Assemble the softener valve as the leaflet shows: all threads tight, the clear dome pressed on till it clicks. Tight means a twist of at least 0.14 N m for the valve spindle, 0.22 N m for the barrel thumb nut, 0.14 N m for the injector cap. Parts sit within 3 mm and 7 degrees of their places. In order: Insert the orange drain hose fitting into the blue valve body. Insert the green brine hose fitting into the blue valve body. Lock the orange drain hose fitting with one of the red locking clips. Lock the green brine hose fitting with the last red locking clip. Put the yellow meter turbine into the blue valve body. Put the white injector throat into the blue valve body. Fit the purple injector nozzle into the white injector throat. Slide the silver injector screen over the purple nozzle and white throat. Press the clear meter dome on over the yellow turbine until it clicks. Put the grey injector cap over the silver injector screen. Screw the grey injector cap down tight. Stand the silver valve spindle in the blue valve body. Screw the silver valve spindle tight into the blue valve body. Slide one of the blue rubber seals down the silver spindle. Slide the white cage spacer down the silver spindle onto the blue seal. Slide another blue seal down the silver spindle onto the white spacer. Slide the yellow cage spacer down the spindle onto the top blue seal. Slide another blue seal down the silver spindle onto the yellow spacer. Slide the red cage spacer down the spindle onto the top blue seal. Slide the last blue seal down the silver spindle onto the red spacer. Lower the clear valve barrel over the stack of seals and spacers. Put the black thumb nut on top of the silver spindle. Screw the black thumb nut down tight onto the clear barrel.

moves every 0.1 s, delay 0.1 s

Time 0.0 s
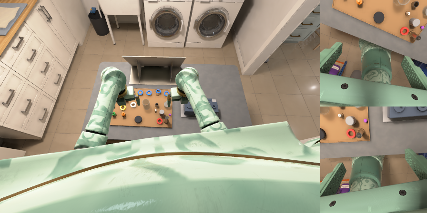C564 R527667333500600501599500514110e551609265 L458661327500600499599501514110e446608256 E492565

hold
B499499504
B497496516
B494492531
B492488546
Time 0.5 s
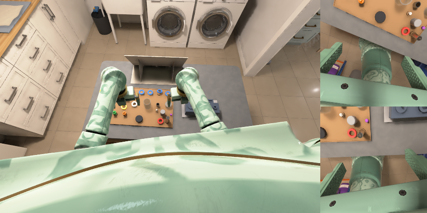C565 R527667333500600501599500514110e552609264 L459661326500600499599500514110e446608256 E492565

B489485558
L501499499 B488482567
B487480572
B487480574
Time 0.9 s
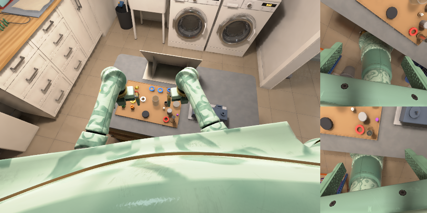C564 R527667334500600501599500514110e551609264 L459661327500600499599500514110e446608258 E492565

B487481571
L500500500 B488483564
B490486555
B493489542
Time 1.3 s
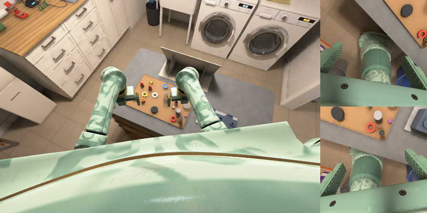C564 R527667334500600501599500514110e551609264 L458661327500600500599500514110e445608258 E492565

B495493527
hold
hold
R500499501500499500500 L498499500 B500500500
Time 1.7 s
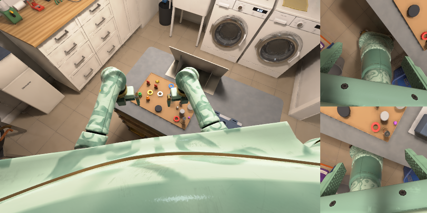C564 R527667334500600501599500514110e551609265 L458661327500600500599501514110e446608256 E492565

R505496506501494500500 L492494501501500500500
R513492512502487501500 L485487503503500500500
R523485522504477501500 L477480504505500501500
R531480532506468501500 L470476506506500501500
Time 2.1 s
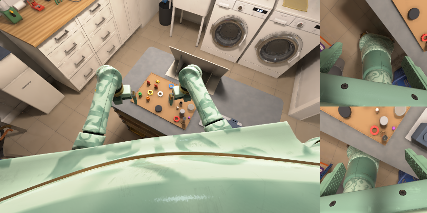C564 R530665337499600502596500527110e554609266 L454657328500600502599500514110e445608255 E492565

R535477537507463500500 L466473507506500501500
R537476538507461499500 L465473507506500501500
R537476538508461498500 L466473507507500501500
R537475538508461497500 L466472507507500501500
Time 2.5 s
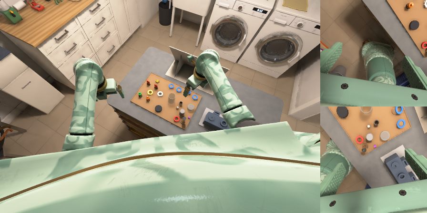C565 R545655352496599511568494573110e568606276 L440646330498599512599500514110e440608254 E492565

R537475538509461495500 L466472506507500501500
R538475538509461494500 L466472507506500501500e483497504
R538476538509462493500 L466473507506500501500
R538475538509462491500 L466472507506500502500
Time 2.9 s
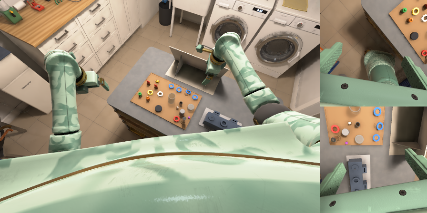C564 R560645369495598521517481597110e583597286 L426634333497598522599500514110e434608254 E492565

R538475538510462490500 L466472507507500501500
R538475538510462489500 L466472506507499501500
R538475538509463487500 L466472506507499501500
R538474538509464486500 L466472506506500501500
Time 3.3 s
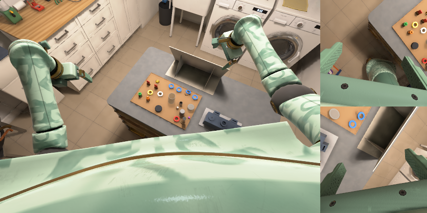C564 R576635385495595530461470587110e591587295 L412622336496595531599500514110e427606257 E492565

R538474538509464485500 L466472507506500501500
R537475537508464483500 L468473507506500501500
R536477535507467483500 L474479505505500501500
R532479531507471484500 L482485503504500501500
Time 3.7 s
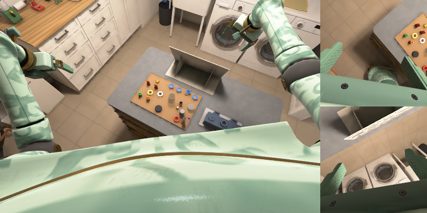C565 R592624401497592539418476551110e593574305 L398611339495592539599500514110e420603261 E492565

R524484522505478487500 L491492501
R515489514503486491500
R507495507502493495500
hold
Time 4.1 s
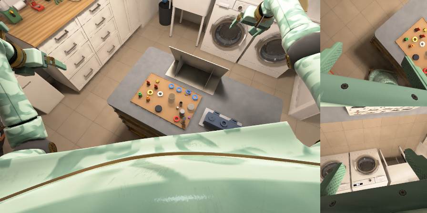C565 R601618409500590544404488525110e589562313 L395608340494591542599500514110e417601261 E492565

hold
hold
hold
R497497502
R489489508502499497500
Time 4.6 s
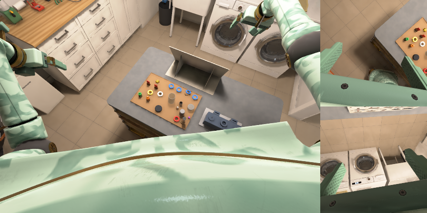C564 R601618410500589545404488524110e589562314 L395608340494591542599500514110e417601261 E492565

R477478516505498494500
R462467523508497491500e491497504
R446458527512496490500e490495506
R428451526515493489500e487495506
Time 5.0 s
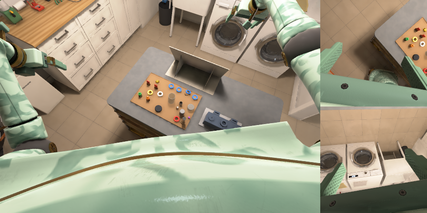C565 R592610416506586551402494521110e586561315 L395608340494591542599500514110e417601261 E492565

R410450520518491490500e485495507
R393451509520488492500e484494507
R381458493520485495500e484493507
R376468476519482498500e484493506
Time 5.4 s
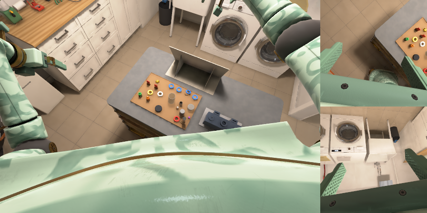C565 R556589424510569572401505509110e580558318 L395608340494591542599500514110e417601261 E492565

R378480459517480501500e485493505
R388492445514479504500e486493505
R403503437510479505500e488493504
R422510435505480505500e489492504
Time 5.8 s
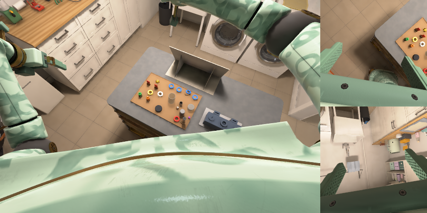C564 R506580408488549587402506483110e574555321 L395608340494591542599500514110e417601262 E492565

R441513439502483505500e491493503
R460513450500487504500e494496502
R476510466500491503500e496498501
R489505483e497497501 L500499500
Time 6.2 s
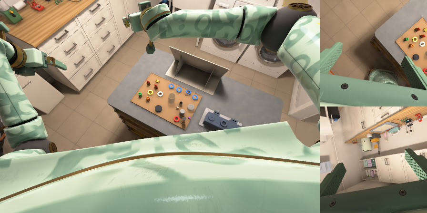C564 R479585382464542583408501460110e570553322 L395608340494591542599500514110e417601262 E492565

R497501495e500499500
R500500499
hold
hold
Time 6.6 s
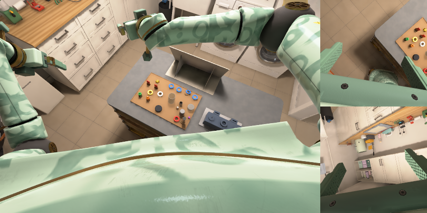C565 R476586378461542582410500457110e569553322 L395608340494591542599500514110e417601261 E492565

hold
hold
R501499500
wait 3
R500500500 L500500499
R500504500e501505500 L500504500e496504498
R500509499500499500500e501513499 L500509500e493508497
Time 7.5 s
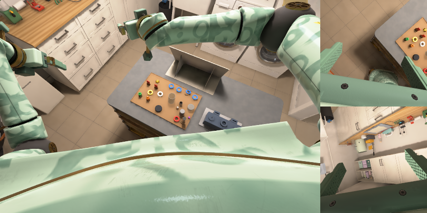C564 R476586378461542582410500457110e569553322 L395608340494591542599500514110e417601261 E492565

R500514499e502520499 L500514499e493514497
R500518499e501524499 L501518499e494518497
R500522500e500527499 L501523500e493521496
R500526500e500529498 L500526500e493521495
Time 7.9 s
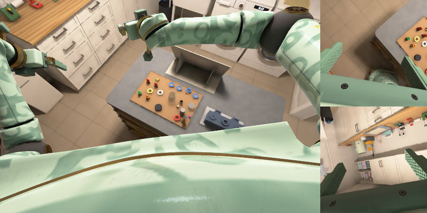C564 R476587378460542581410500456110e570553321 L395609339494591542599500514110e414600260 E492565

R500526499e499528498 L500525500e494521495
R500523499e500525499 L500522499e494520496
R500520499e500523500 L500521499e494520497
R501521500e500524500 L500521499e495520498
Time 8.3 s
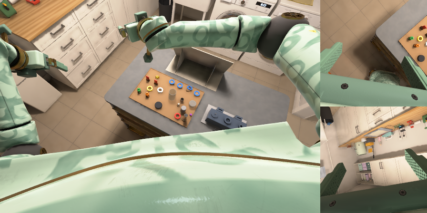C564 R476588378460542582410500456110e570556320 L395610339494591542599500514110e411599258 E492565

R501522500e500524499 L500522500e495520498
R500520500e500523500 L500520500e495519498
R500519499e500522500 L500519500e495519499
R500520499e500523500 L500520499e494519498
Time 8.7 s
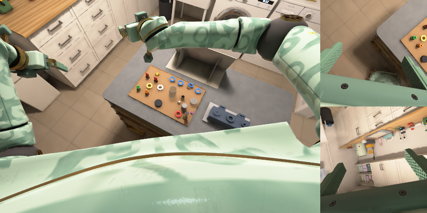C565 R476588378460542582410500456110e570557320 L395610339494591542599500514110e409599257 E492565

R500521499e500524500 L500520499e494519498
R500521500e499524500 L500521499e494519497
R500520500e500523500 L501520500e494519498
R500520500e500523500 L501520500e493519498
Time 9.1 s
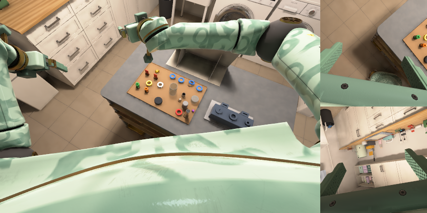C564 R476588377460542582410500456110e570558320 L395610339494591542599500514110e407598256 E492565

R500520499e500524500 L500520500e492519498
R500521499e500524500 L500521500e492519498
R501522499e500524500 L500521500e492518497
R501520500e500523500 L500520499e491517497
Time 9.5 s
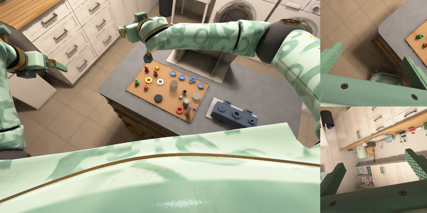C564 R476588377460542582410500456110e570558319 L395610339494591542599500514110e404597254 E492565

R500520500e500524500 L500520499e490516497
R500520500e499524500 L500520499e489516497
R500520499e500524500 L500521500e487515496
R500518499e500523501 L500518500e485512497
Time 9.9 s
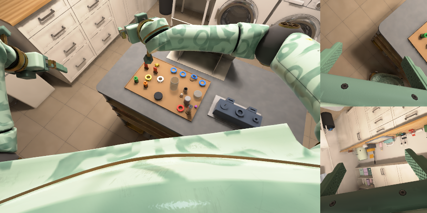C564 R477588376460542582410500456110e570560319 L395610338494591542599500514110e400595252 E492565

R500514499e500522502 L500514500e483510498
R500509500e500516501 L500508499e483503498
R500503500e500508500 Le485496497
Re499501500 L501500499
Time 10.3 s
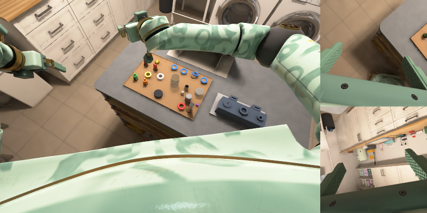C565 R477586375460542582410500456110e570561318 L395608337494591542599500514110e393592250 E492565

hold
hold
hold
hold
R500502499 L500503500e495498498
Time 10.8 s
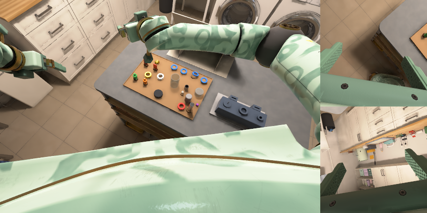C565 R477586375460542582410500456110e570562318 L395608337494591542599500514110e391591250 E492565

R500507499e500510499 L500507500e489498497
R500513500e500517499 L500512500e486501497
R500517500e500522500 L500516499e486506497
R500521500e500525501 L500521500e487509497
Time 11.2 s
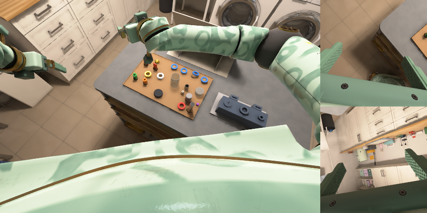C564 R477587375460542582410500456110e570563318 L395609337494591542599500514110e388588249 E492565

R501525500e500527500 L500525500e488511497
R501526500e500527500 L500526500e490512497
R500523500e500525501 L500523499e491513498
R500523499499500500500e499525502 L500522499e492514499
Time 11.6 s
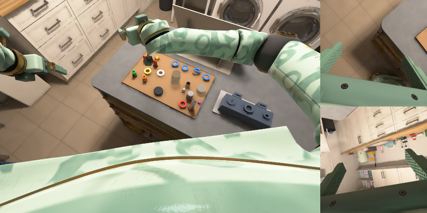C565 R477588374460542582410500456110e571565316 L395610335494591542599500514110e383584246 E492565

R500522499e500526502 L500522500e493515500
R500521500e500525502 L500521500e493515501
R500521500e500525502 L501520500e493514501
R500522500e500525502 L500521499e493514500
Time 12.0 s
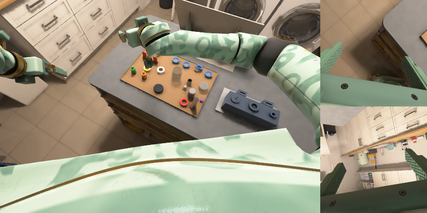C565 R477588372460543581410499456110e571566315 L395610333494591542599500514110e380581244 E492565

R500521499e500525503 L500521499e494515500
R500521500e500525503 L500522499e494515501
R500521500e500525503 L500521500e494514502
R500521500e500525503 L500521500e494514501
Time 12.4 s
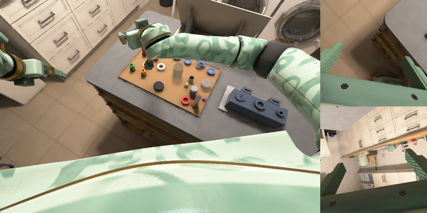C564 R477588370460543581410499456110e571568314 L396610331494591542599500514110e378578241 E492565

R500522499e500525503 L500521500e494514501
R500520499e500525503 L500520499499500500500e494514502
R500520500e500525503 L500519500e494513502
R500520500e500525503 L501520500e494513501
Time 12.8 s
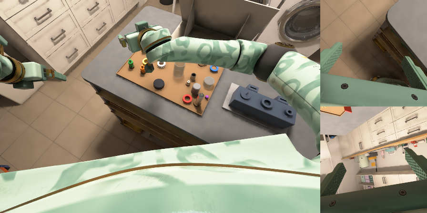C564 R478588367460543581410500456110e572569313 L396610328494591541599500514110e376575239 E492565

R501521500e500525503 L501521499e494513500
R501519499e500525504 L500519499e493512500
R500520499e500526504 L500520500e493512500
R500520500e499526504 L500520500e493511501
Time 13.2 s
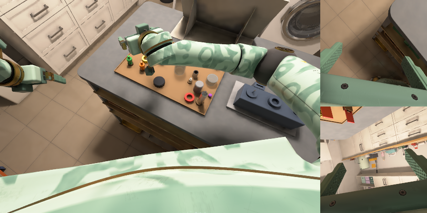C564 R478588364460543581410499456110e572571311 L396610325494591541599500514110e373571237 E492565

R500519500e499526504 L500519500e493510500
R500515499e499525504 L500516499e492508501
R500511499e499522504 L501511499501500500500e492505501
R500505499501500500500e499514503 L500505499e494500500
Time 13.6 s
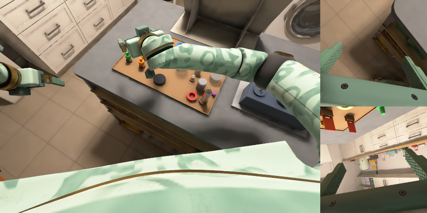C565 R479587360460543581410499456110e573573309 L397609322494591541599500514110e371567234 E492565

R500500499e499505501 Le497497500
Re499501499
hold
hold
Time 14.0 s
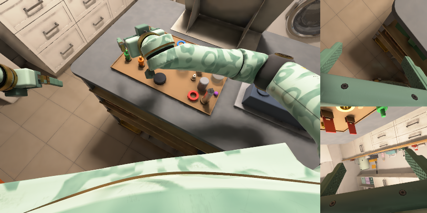C564 R479585359460542582410500456110e573573309 L397607320494591542599500514110e369563233 E492565

hold
E494493
E476471
E453443
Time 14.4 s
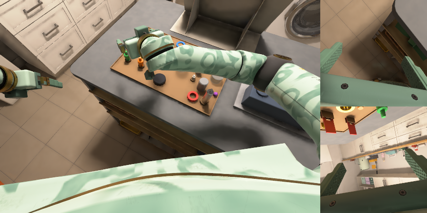C564 R478586358459542581410500455110e572574309 L396608319493591542599500515110e369564231 E492564

E436423
E437424
E456447
hold
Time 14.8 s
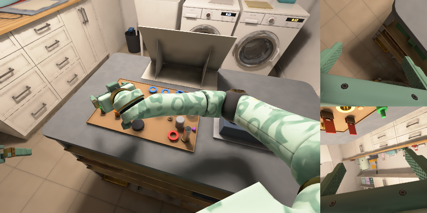C547 R449590345441542569424500435110e552579319 L379613287483591539592500539110e374568195 E478548

hold
hold
hold
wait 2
R500494500500499500500
